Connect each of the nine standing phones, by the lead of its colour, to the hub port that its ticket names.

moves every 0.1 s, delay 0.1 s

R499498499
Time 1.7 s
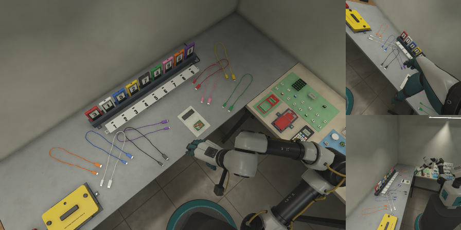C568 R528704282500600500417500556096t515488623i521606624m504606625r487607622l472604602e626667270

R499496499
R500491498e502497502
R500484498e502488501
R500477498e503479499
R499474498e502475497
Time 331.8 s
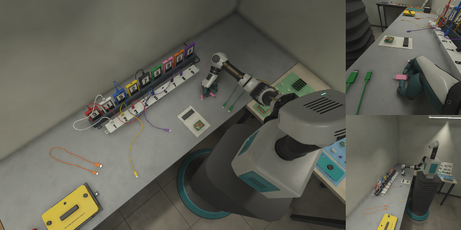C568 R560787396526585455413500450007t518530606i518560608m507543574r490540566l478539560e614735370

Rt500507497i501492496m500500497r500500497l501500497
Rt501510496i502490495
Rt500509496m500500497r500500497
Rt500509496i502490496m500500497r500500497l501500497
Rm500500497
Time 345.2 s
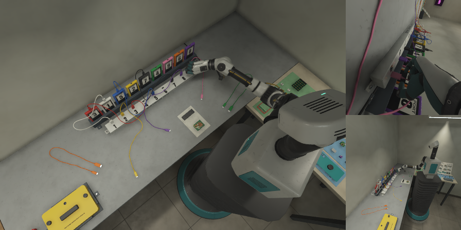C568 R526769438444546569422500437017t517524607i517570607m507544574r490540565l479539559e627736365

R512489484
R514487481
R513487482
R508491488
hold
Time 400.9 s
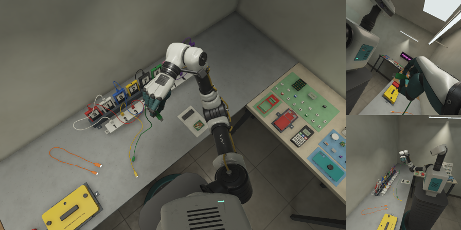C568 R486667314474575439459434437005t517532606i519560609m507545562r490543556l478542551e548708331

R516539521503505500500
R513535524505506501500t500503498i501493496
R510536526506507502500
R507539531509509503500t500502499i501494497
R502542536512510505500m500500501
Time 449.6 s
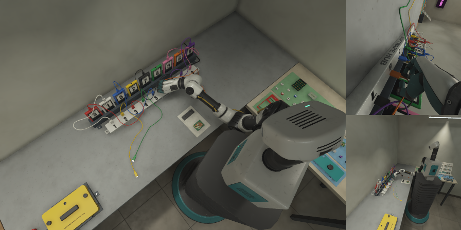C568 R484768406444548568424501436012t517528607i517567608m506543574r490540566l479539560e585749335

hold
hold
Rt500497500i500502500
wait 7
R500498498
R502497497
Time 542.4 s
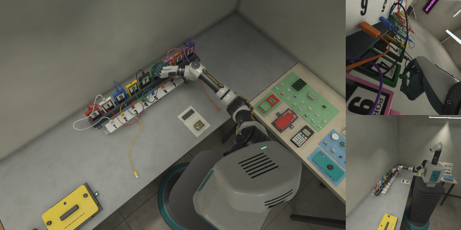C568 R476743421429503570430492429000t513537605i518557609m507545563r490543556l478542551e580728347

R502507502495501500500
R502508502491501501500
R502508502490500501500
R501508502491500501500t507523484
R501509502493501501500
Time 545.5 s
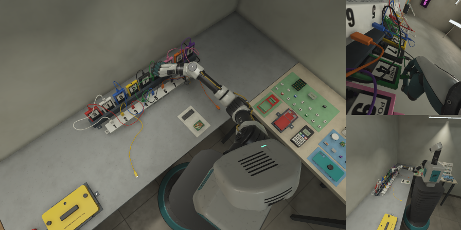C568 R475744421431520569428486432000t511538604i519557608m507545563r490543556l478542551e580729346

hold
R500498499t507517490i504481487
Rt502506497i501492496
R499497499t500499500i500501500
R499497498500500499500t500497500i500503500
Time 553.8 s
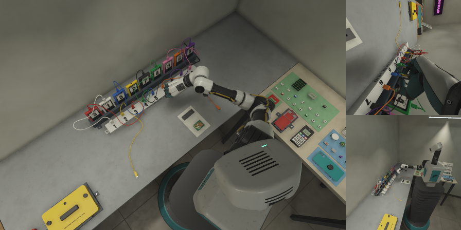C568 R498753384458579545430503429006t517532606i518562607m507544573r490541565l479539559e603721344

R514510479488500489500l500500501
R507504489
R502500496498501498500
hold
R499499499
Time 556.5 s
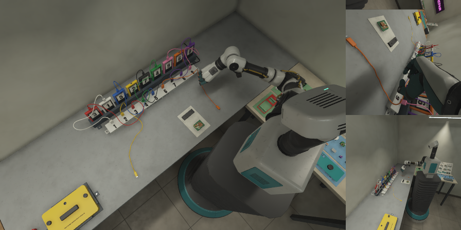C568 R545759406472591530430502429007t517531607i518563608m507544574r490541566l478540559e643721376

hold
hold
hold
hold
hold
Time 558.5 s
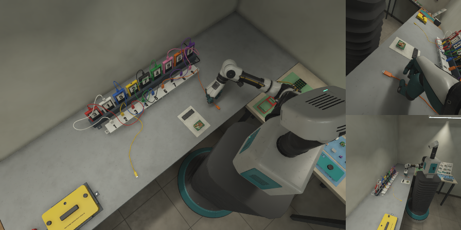C568 R562779383509599489423500437007t517531607i518563608m507544574r490541566l478540559e642730366

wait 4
R499499500
hold
hold
hold
R502504496
R504509492
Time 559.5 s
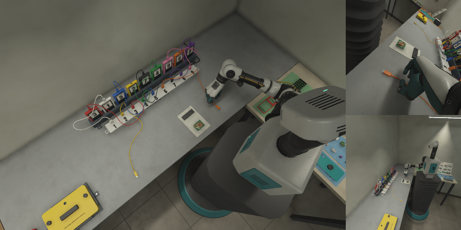C568 R562779383509599489423500437007t517531607i518563608m507544574r490541566l478540559e642731366

R506512490
R506513490
R506512491
R504510494
R502507496
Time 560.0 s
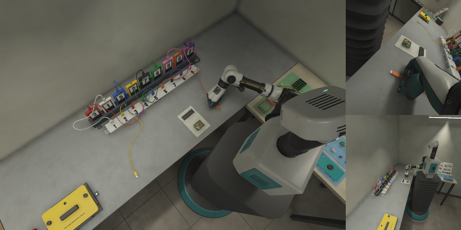C568 R565786379509599489423500437007t517531607i518563608m507544574r490541566l478540559e645732362

R500505498500501500500
hold
hold
Rt500505500i500495500
hold
hold
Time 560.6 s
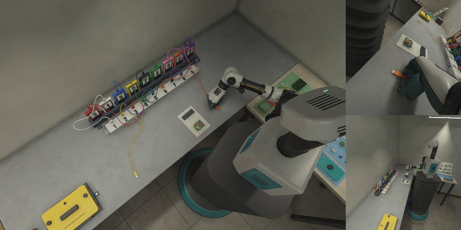C568 R565788378508599489422500437006t517532606i518562608m507544574r490541566l478540559e645733360

Ri500495500
hold
Ri501496501
Rt500502500i501496500
Ri500496500
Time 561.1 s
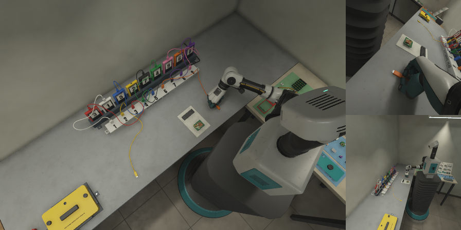C568 R565788378508599489422500437000t518537606i519555607m507544574r490541566l478540559e645733360

Rt500498500i499500500
Rt500503498i500496498m500500499r500500499
Rm500500498r500500498l501500499
hold
Rm500500498r500500498l501500498
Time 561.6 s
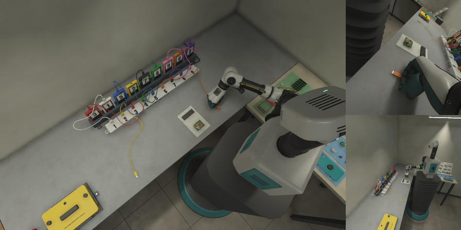C568 R565788378508599489422500437000t517537605i519553607m507544573r490541566l478540559e645733360

Rl500500499
hold
R500498500
R500495500
R498490500
R497486501r500500499
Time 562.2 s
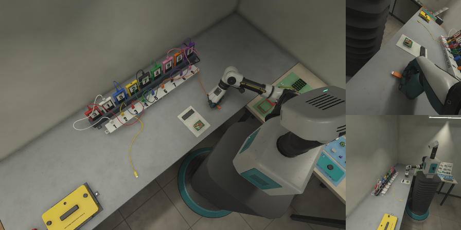C568 R565786379509599489422500437000t517537605i519552607m507544572r490541564l479540557e646732361

R495483504m500500499l500500499
R493481507
R492483508m500500498r500500499
R493488507
R496493503
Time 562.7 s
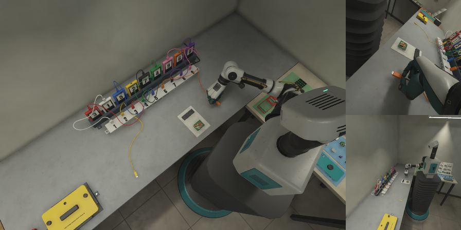C568 R563779382509599489422500437000t517537605i519552607m507544570r490540563l478540557e645729366

R498497500
hold
hold
hold
R496486500501497501500
R492471500502493502500
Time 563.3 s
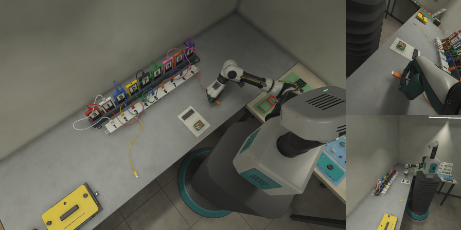C568 R562778382509599489422500437000t517537605i519552607m507544570r490540562l478540556e644729367

R487456500503490503500
R485448500503489503500
R483443501504488504500
R483442501505488505500
R483442502507489505500
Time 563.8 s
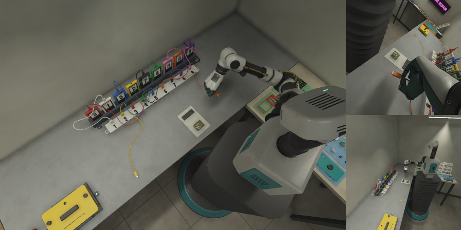C568 R555753383503600497436500423000t517537605i519552607m507544570r490540562l478540556e640722377

R484442503508490506500
R485443504510490507500m500500501
R486443505511491508500
R486443506512492510500
R486444508513493511500
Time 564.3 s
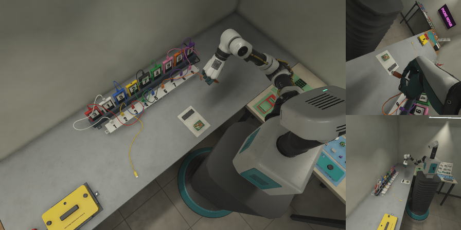C568 R547723386490598514450507414000t517537605i519552607m507544570r490540562l478540556e629714388

R485445510514494512500r500500501
R483446512515495515500
R478451515514495518500
R472458519514496521500
R464473524511497525500
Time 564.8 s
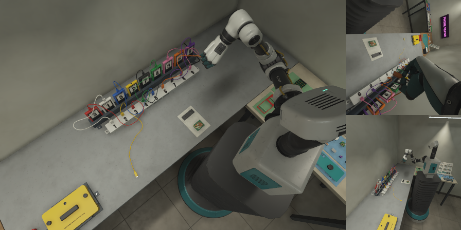C568 R537696394462585535456517412000t517537605i519552607m507544570r490540563l478540556e618706395

R458490527509497528500
R457509529508498527500
R459523529507500526500
R464534530506503525500t501505498i501496498r500500499
R471540530505506523500i501495497
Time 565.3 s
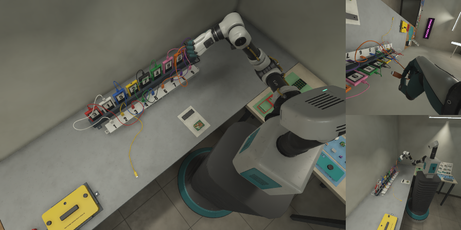C568 R515696410428553544452508413000t517537605i519552607m507544570r490540563l478540556e616715391

R479545530505509520500t501506498i501494497m499500499
R485548531506512518500t501507497
R492549531506514516500i501493497r500501499
R498551531505516514500t501508496i501492496l501500499
R504547530505516511500t502509495i502492495
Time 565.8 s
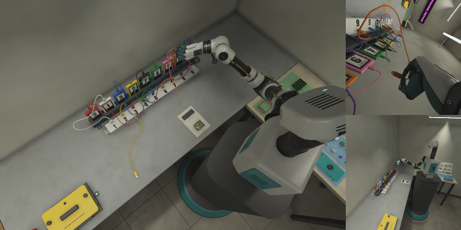C568 R506718427425523562436497423000t517537606i519552608m506544570r490541562l478540556e618731376

R507541529505516508500t501510495i502491494m500500499
R508529525503512504500t501511494i502490494
R506516519502508502500r499500499
R504507511t502512494i502489493l500501499
R501501503500502500500t502513493m500500499
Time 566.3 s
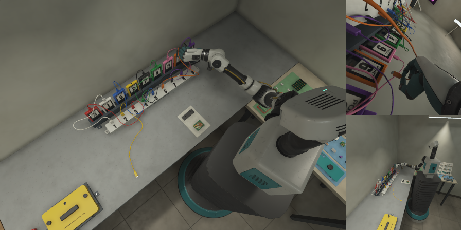C568 R510734441438511577422494438000t517538606i520552608m506544569r490541561l479540556e618738368

R500499499i502488492m500500497r500501498l500501498
Rr500501497l500501498
Rm500500497
Rm500500497r500501497l500501498
R500498498
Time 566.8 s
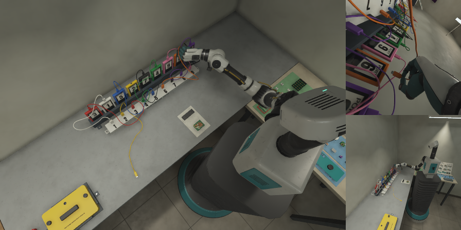C568 R510734442439512578421494439000t517538606i519552608m506544565r490542558l478541553e618738368

hold
R500498498m500501499l500500499
R500498498
hold
hold
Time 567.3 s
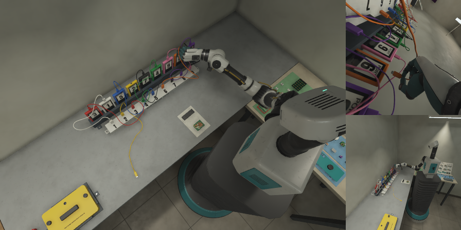C568 R510734442439512578421494439000t517538606i519552608m506545563r490543556l478542551e618738367

hold
hold
hold
hold
hold
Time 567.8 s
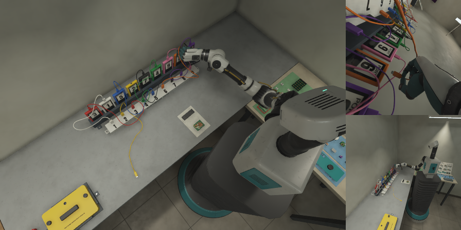C568 R510734442439512578421494439000t517538606i519552608m506545563r490543556l478542551e618738367

hold
hold
R499500501501500501500
R499501504502500502500
R498502505502499502500
R498502506503499502500
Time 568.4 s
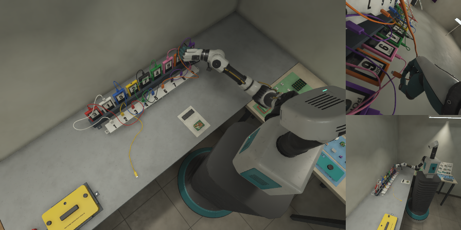C568 R510735443438510578421494439000t517538606i519552608m506545563r490543556l478542551e618738368

R497501506503499503500
R498500506502500503500
R498498504502500502500
R499498501
hold
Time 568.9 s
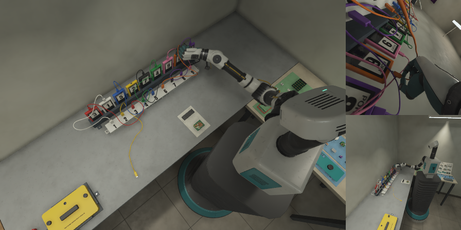C568 R509736446437504578422493438000t517538606i519552608m506545563r490543556l478542551e617736370

R500498499
hold
hold
hold
R499499498500501501500
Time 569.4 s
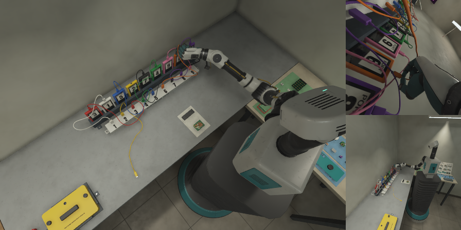C568 R509736447437504578422493438000t517538606i519552608m506545563r490543556l478542551e617736371

R499501498501501501500
R500502498
R500501498
R500501499
R500502499
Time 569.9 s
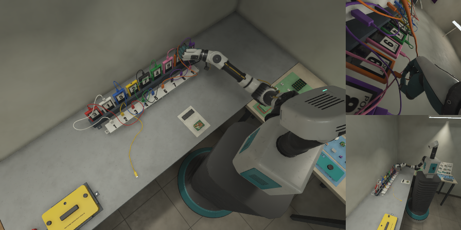C568 R508737446438502578422493438000t517538606i519552608m506545563r490543556l478542551e617737370

hold
Rt502516491i503486490
Rt503518489i504484488
Rt503520487i504482486
Rt504522484i505479483
R499501498t505525481i506477480
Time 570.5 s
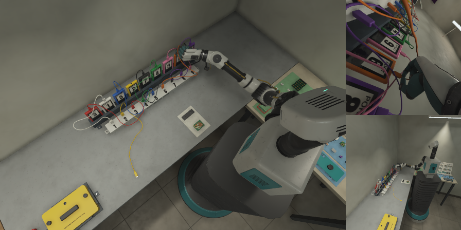C568 R509737447438502578422493438000t517538606i519552608m506545563r490543556l478542551e617737370

R499503498
R499505498
R500506498
R500509498
R499511499
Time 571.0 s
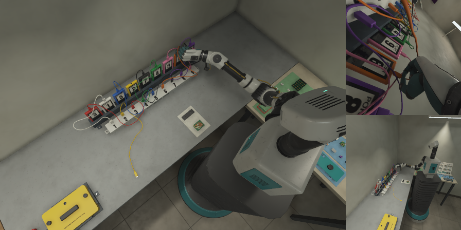C568 R509738446438502578422493438000t517539606i519552608m506545563r490543556l478542551e617737370

R499511499
R500513499
R500514499
R499515499t505526480i506476478r500501499
hold
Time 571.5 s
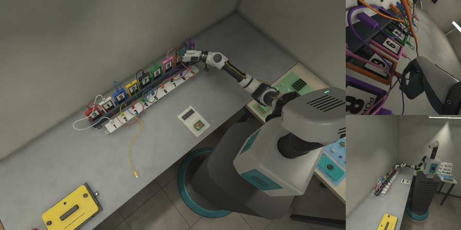C568 R509739446438501578422493438000t515539606i519552609m506545563r490543556l478542551e616737370

hold
hold
R500515498
hold
R500516498
hold
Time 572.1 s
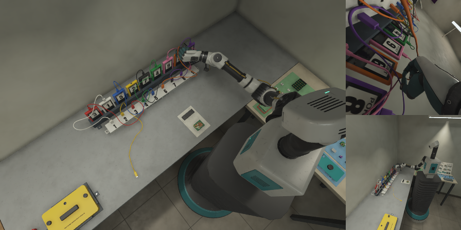C568 R509739446438501578422492438000t515540607i519553609m506545563r490543556l478542551e616736370

R499517498
hold
R500517498
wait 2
R500508498499500499500t507523483i506478481m500500501r500499501
R500500498500500500500t505511492i503490490m500500502r500498503l500499501
R500499499t503495498i500506497m500500506r500497508l501499504
R500499498t502489501i498512499m500499507r500498505l501498505
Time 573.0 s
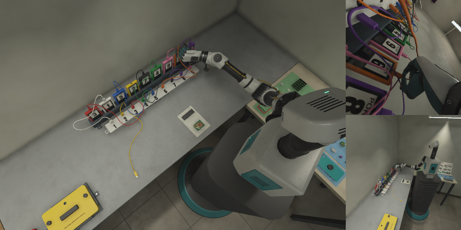C568 R509739446438501578422492438000t515539607i519553609m506545563r490542557l478542551e617737370

Rt502487502i498513500m500499505r500499503
Rt502488503i499511501m500500503r500500502
R501497495t501496500i500503500m500500502l500500502
R504497493t500501499m500500504r500500502
R509498488i500498500r500500502l500500502
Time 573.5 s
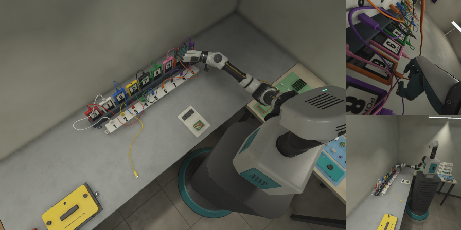C568 R509739446438501578422492438015t518526607i518567607m506544571r490540563l478540556e618737370

R513498482m500500503r500500502l500500502
R516498478r500500502
R515497478
R509497485m500500501
hold
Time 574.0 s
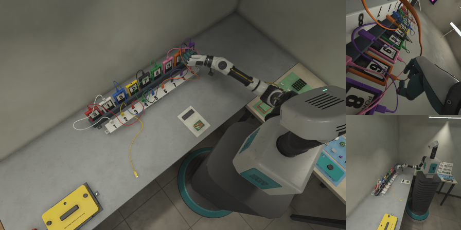C568 R516739438438501578422492438011t518529606i518566607m506544574r490540566l478540559e629736367

Rm500500499
Rm500500499
hold
hold
hold
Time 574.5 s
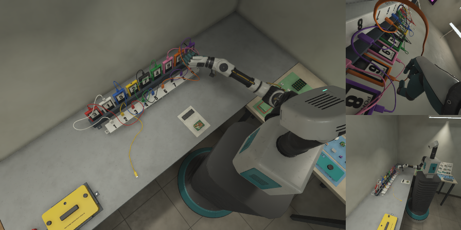C568 R516739437438501578422492438011t518529606i518565607m506543574r490540566l478540559e630736366

hold
hold
hold
hold
hold
